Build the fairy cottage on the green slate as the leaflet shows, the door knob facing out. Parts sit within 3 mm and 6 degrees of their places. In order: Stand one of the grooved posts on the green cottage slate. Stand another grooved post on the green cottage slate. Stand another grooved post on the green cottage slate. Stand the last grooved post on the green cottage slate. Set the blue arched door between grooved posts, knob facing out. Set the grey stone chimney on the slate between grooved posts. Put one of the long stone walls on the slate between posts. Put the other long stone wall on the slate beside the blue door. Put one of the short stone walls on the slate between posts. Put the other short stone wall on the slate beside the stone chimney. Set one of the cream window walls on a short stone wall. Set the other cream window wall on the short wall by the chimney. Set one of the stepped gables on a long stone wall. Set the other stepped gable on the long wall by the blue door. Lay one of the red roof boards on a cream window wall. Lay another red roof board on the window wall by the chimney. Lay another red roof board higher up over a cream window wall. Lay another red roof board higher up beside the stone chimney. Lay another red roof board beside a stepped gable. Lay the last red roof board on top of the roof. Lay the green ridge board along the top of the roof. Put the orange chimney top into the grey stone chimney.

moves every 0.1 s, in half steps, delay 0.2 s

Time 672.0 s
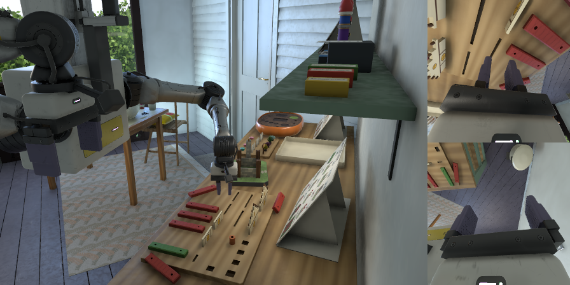C520 R442548372500600500473500404094e362505357 L505647521500600500401500513029e498573596

L480526441500526500500
L488532465500516500500
L495530486500506500500
L498520497500502500500
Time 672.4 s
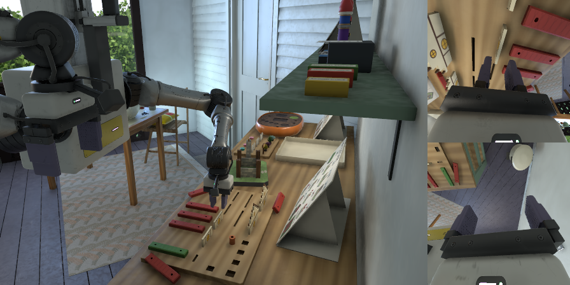C520 R442548372500600500473500404094e362505357 L500653506500600500406500535029e503578583

L499510498
hold
hold
hold
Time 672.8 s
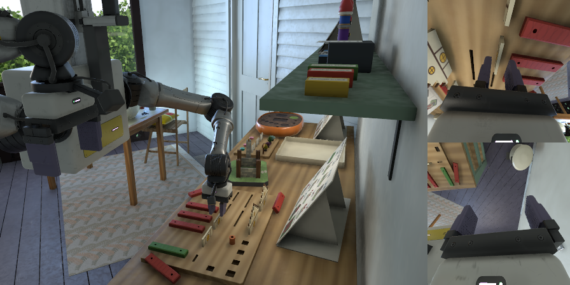C520 R442548372500600500473500404094e362505357 L500656506500600500407500536029e503580582

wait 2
L501510502
L502520503
L499530503
L501532502
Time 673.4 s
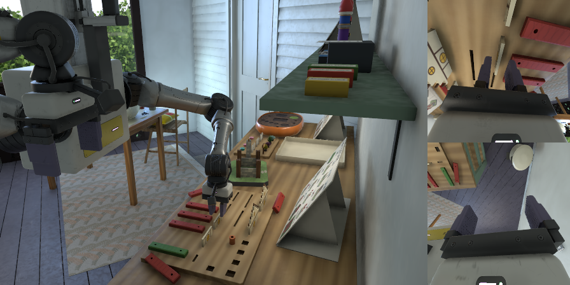C520 R442548372500600500473500404094e362505357 L500658506500600500407500536029e502581582

L500524500
L500510500e501500497
L501504502500498500500e502496499
hold
